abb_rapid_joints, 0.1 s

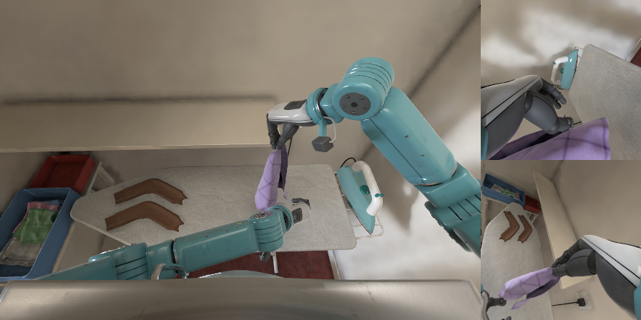R joints 41 31 -40 121 50 -87 12, 409 -92 1309, 0 0 -100, 68 73 0, 0, tips 16 45 125, 23 52 126, 5 48 126. L joints 22 -1 -76 82 -14 -46 -8, 352 -146 1083, 64 8 -77, -12 99 0, 30, tips 15 -24 124, 21 -69 125, 4 -70 125. Torso joints 651. Base. Head 0 54. Camera 84 0 1698, 58 0 -81, 0 -100 0
T_ROB_R: MoveAbsJ [40.8,30.6,-39.7,120.6,50.4,-87.4,11.9], vmax, fine, tool0;
T_ROB_R: g_MoveTo 0.0;
T_ROB_R: Set_thumb [15.7,45.1,125.1];
T_ROB_R: Set_index [22.7,52.4,126.3];
T_ROB_R: Set_middle [4.6,48.2,126.0];
T_ROB_L: MoveAbsJ [22.0,-0.8,-75.5,81.9,-13.6,-46.3,-8.4], vmax, fine, tool0;
T_ROB_L: g_MoveTo 30.3;
T_ROB_L: Set_thumb [14.7,-24.2,123.9];
T_ROB_L: Set_index [21.3,-69.4,125.1];
T_ROB_L: Set_middle [3.8,-69.6,125.4];
Set_torso [651.2];
Set_base [0.0,0.0,0.0];
Set_head [-0.1,54.4];

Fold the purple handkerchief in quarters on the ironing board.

T_ROB_R: g_MoveTo 0.6;
T_ROB_R: Set_thumb [19.4,79.6,108.1];
T_ROB_R: Set_index [18.0,27.4,114.0];
T_ROB_R: Set_middle [5.0,36.5,118.5];
T_ROB_L: MoveAbsJ [22.8,-1.0,-75.2,81.4,-12.6,-46.0,-8.9], vmax, fine, tool0;
T_ROB_L: g_MoveTo 30.6;
T_ROB_L: Set_thumb [15.0,-24.7,123.9];
T_ROB_L: Set_index [21.3,-69.5,125.1];
T_ROB_L: Set_middle [3.8,-69.7,125.3];
